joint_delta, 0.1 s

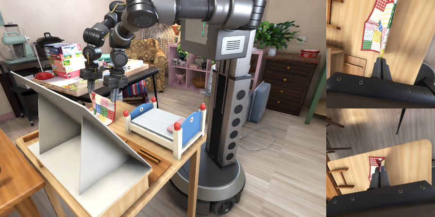R joints 96 14 -126 70 -52 5 30, 674 -192 127, 24 -1 -97, -84 -51 -20, 3. L joints 97 -5 -121 83 -56 -4 119, 566 -15 128, 25 -6 -97, -84 -51 -18, 3. Torso joints 723. Base. Camera 610 848 491, -29 -84 -46, -94 34 -3

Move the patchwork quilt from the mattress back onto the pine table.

R477520488540489479510498 L460486498510514490522503 T495 B500500500
